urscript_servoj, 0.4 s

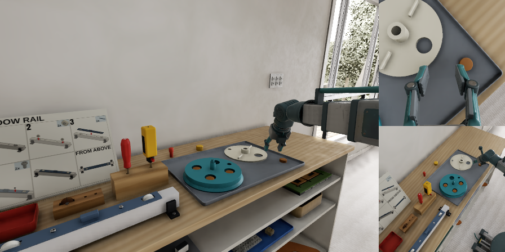R joints 21 85 60 61 -13 -53 -156, 689 -285 81, 43 -35 -83, -64 -77 0, 46. Torso joints 631. Base. Camera 191 469 397, 82 -52 -25, -54 -84 -1
servoj([0.3618, 1.4833, 0.060, 0.061, -0.2246, -0.9319, -2.7289])
rq_move(134)
set_torso([0.631])
set_base([0.000, 0.000, 0.0000])

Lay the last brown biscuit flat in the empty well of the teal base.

servoj([0.4474, 1.4439, 0.065, 0.065, -0.2363, -0.8801, -2.7255])
set_base([0.000, 0.000, 0.0001])
